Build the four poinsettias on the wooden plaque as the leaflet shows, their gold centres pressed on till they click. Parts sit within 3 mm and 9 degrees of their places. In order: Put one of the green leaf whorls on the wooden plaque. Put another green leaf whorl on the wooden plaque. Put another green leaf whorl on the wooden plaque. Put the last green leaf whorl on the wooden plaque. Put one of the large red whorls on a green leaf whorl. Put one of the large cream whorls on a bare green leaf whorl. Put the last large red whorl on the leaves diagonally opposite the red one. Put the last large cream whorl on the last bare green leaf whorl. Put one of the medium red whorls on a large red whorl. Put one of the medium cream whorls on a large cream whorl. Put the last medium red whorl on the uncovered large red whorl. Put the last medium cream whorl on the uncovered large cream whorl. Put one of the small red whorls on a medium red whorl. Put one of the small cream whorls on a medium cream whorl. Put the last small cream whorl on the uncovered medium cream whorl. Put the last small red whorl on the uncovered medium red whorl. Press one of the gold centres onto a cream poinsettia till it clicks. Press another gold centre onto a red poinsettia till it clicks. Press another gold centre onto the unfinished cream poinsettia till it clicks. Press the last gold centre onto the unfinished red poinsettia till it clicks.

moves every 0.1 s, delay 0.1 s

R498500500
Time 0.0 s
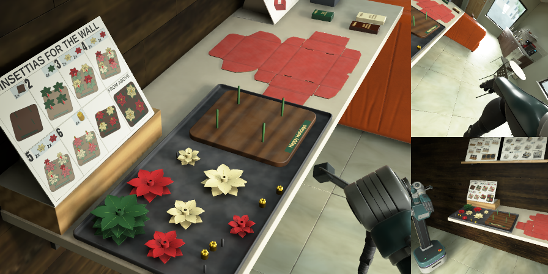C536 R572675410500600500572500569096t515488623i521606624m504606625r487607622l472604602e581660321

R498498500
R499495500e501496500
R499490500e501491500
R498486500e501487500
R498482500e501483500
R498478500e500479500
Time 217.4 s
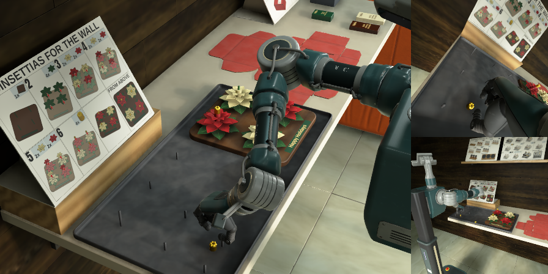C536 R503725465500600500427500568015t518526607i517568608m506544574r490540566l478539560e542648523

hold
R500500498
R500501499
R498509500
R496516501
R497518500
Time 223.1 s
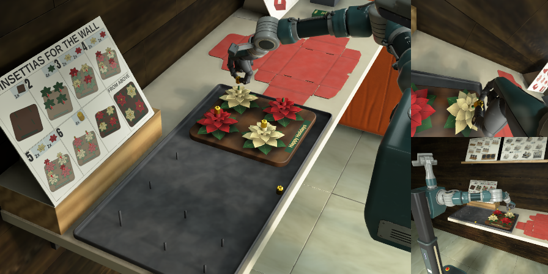C536 R523711608500600500446500584004t518533606i518559608m507545563r490543556l478542551e610637554

hold
hold
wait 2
R501500497
R501501496
R501503496
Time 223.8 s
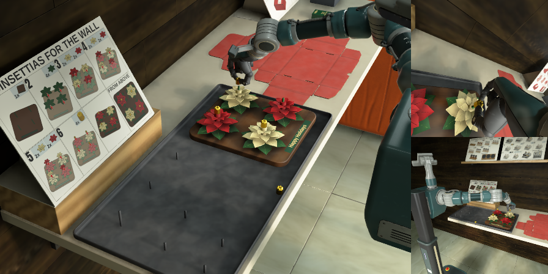C536 R523712608500600500447500584004t518533606i518559608m507545563r490543556l478542551e609637554

R501504497
R500505498
R500505499
R501504498
R501502498
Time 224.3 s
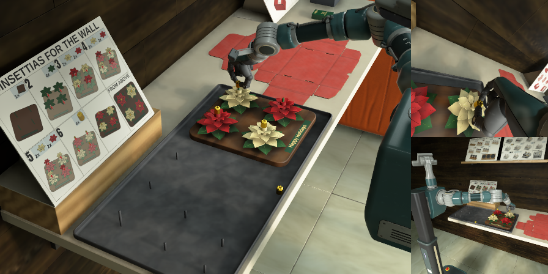C536 R523715608500600500446500584004t518533606i518559608m507545563r490543556l478542551e609638554

R501499498
hold
hold
hold
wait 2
R501504498
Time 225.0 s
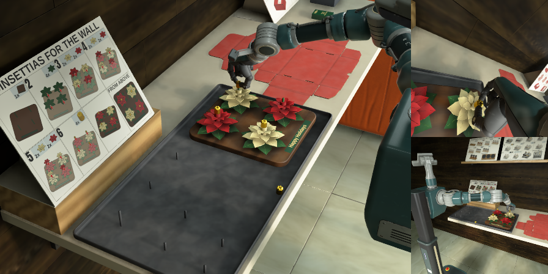C536 R523715608500600500447500584004t518533606i518559608m507545563r490543556l478542551e609638554

R501508498t500509495i502489494
R500510498t500510495i502488494
R500508498
R500506497
hold
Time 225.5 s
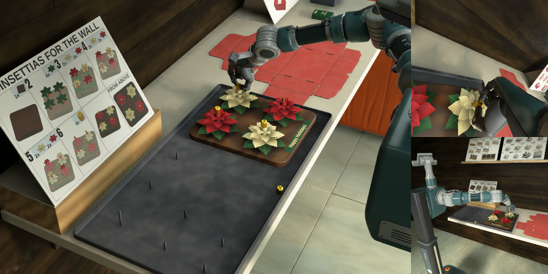C536 R524717608500600500447500585004t517533606i518560608m507545563r490543556l478542551e608639554

R500502498
R500498497
R500498497
hold
hold
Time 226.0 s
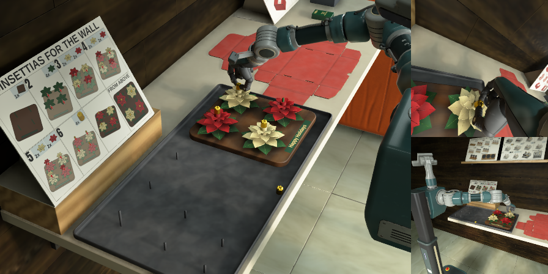C536 R524717608500600500447500585004t517533606i518560608m507545563r490543556l478542551e608639554

R500500497
R500501497
R500505498
R500509498
R500509497
hold
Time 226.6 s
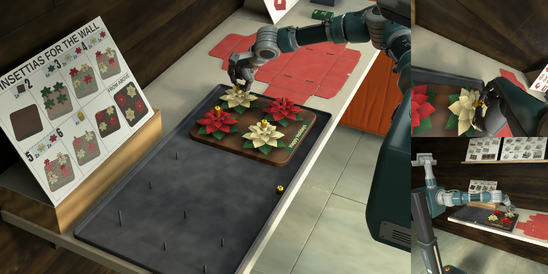C536 R523717608499600501447499585004t517533606i518560607m507545563r490543556l478542551e608640554

R500502498
R500497498
R500496497
hold
hold
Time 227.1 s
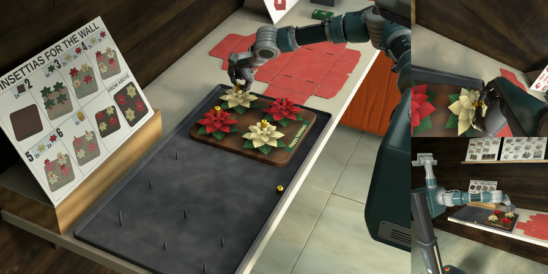C536 R523717608500600500447500585004t517533606i518560608m507545563r490543556l478542551e608640554

hold
R500497498t501505498i501493497
Rt500499500i500499500
R500498499i500501500
Rt500498500i500502500
R501498499t500498500i500502500
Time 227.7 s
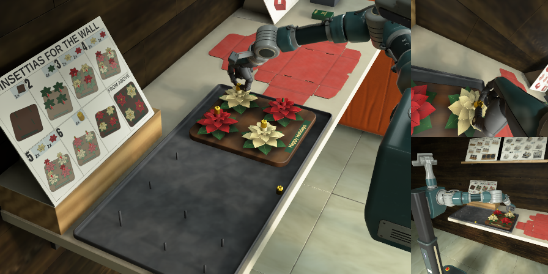C536 R523717608500600500447500584006t517532607i518561609m507545563r490543556l478542551e608639554

R501495499500501500500t500497500i500503499
R501490498500504500500t500494500i499506499m500499504r500499504l501498502
R501485496500507499500t500497500m500498507l500499502
R503482486500510498500m500498507r500498507l500499504
R505484473500513498500m500500506l500499503
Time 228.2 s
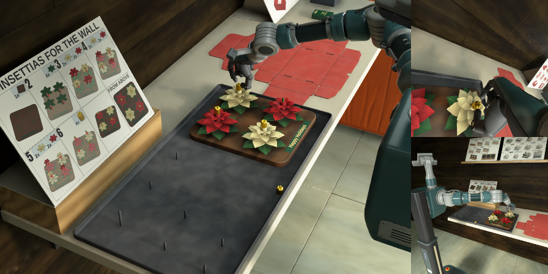C536 R523714608500600500450500586014t517526607i517566608m507544565r490542558l478541552e609638554

R508490459500514498500m500501504r500501503l501498504e509492499
R510495449500514498500m500501503r500500502l501499503
R511498445500515497500r500500502l501499503
R511500445500515497500
R511501444500514497500r500499501l500500502
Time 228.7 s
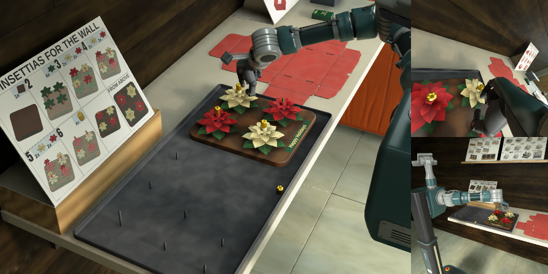C536 R528709588504600500474501596014t517527607i517568608m507544574r490541565l479539558e613636553

R511501444500514498500e491496500
R511500444499514498500e486495500
R511500444499514497500e482498500
R511502444499514497500
R511504444499514497500
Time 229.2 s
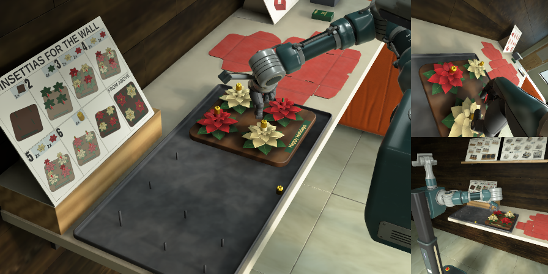C536 R534709560506600499499501600014t517527607i517568608m507544574r490540566l478539560e608634554

R511504444499515497500
R512506444500515497500
R511508444500514497500e464504496
R511511445499514497500
R511516446499514497500
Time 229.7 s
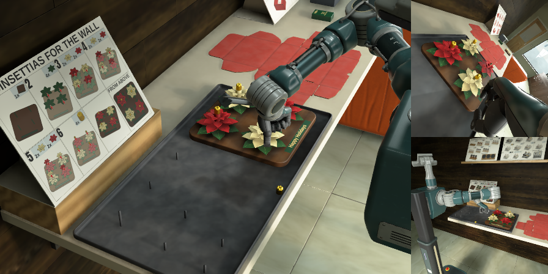C536 R540711532509600497525501597014t517527607i517568608m507544574r490540566l478539560e593636553

R510521450499514498500e459511489
R508524463499512498500e467509489
R505525477500510498500e476510491
R503522489e489512496
R501515496
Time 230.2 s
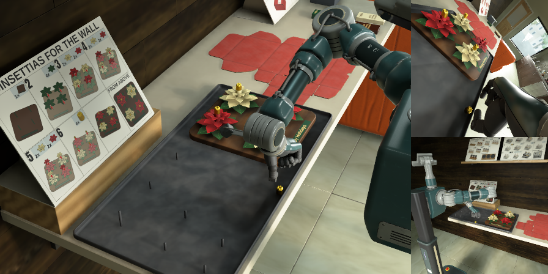C536 R544722512512599494545500589014t517527607i517568608m507544574r490540566l478539560e575642548

hold
R501502498
hold
R500500498
R500499499
